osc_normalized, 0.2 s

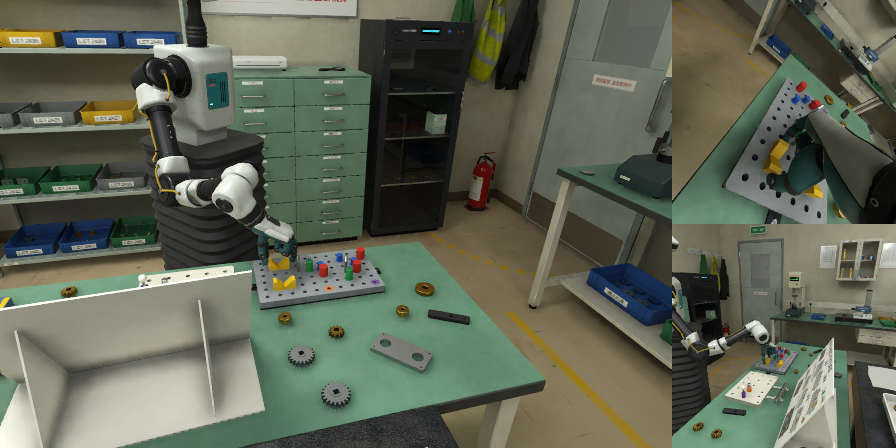R 535 -237 50, 0 0 -100, 65 76 0, 38, tips 16 11 124, 16 82 126, 6 45 63, -10 43 56, -22 41 51. Base. Camera 1183 -925 624, -51 74 -45, 82 58 3

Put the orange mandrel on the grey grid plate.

[-0.046, -0.069, 0.127, 0.002, 0.004, 0.083, 0.13, 0.000, 0.007, 0.000, 0.000, 0.000, 0.000, 0.000, -0.009, 0.030, 0.000, -0.002, 0.009, -0.001, -0.002, 0.020, 0.000, 0.000, 0.000]
